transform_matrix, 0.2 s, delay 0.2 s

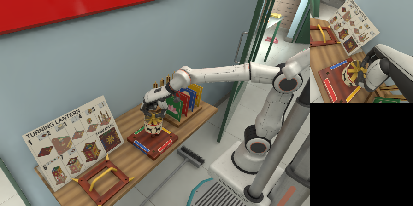R 503 308 180, 2 1 -100, 80 60 2, 6, tips 24 46 155, 26 82 157, 9 64 89, -14 60 80, -31 60 73. Base. Camera -145 899 948, 58 -54 -61, -66 -75 3
matrix: -0.596 0.803 0.019 0.503 0.803 0.596 0.006 0.308 -0.007 0.019 -1.000 0.180; gripper: 0.006; thumb: 0.024 0.046 0.155; index: 0.026 0.082 0.157; middle: 0.009 0.064 0.089; ring: -0.014 0.060 0.080; little: -0.031 0.060 0.073
base: 0.000 0.000 0.000

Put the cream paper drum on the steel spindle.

gripper: 0.020; thumb: 0.024 0.035 0.156; index: 0.024 0.096 0.156; middle: 0.009 0.063 0.097; ring: -0.014 0.056 0.084; little: -0.031 0.060 0.077
